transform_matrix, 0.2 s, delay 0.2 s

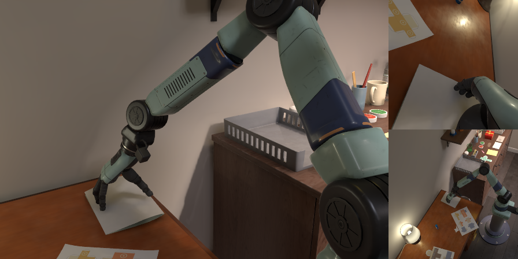R 586 160 780, 7 -26 -96, 39 90 -22, 96, tips 16 -14 122, 21 108 123, 4 108 125, -13 109 120, -28 105 102. Camera -248 457 1278, 81 -49 -34, -52 -85 -1
matrix: -0.919 0.387 0.072 0.586 0.357 0.896 -0.263 0.160 -0.166 -0.216 -0.962 0.780; gripper: 0.096; thumb: 0.016 -0.014 0.122; index: 0.021 0.108 0.123; middle: 0.004 0.108 0.125; ring: -0.013 0.109 0.120; little: -0.028 0.105 0.102

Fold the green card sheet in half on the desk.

matrix: -0.985 0.068 0.159 0.605 0.025 0.966 -0.259 0.157 -0.171 -0.251 -0.953 0.783; thumb: 0.015 -0.014 0.121; index: 0.021 0.109 0.123; middle: 0.004 0.109 0.123; ring: -0.012 0.109 0.120; little: -0.028 0.107 0.101
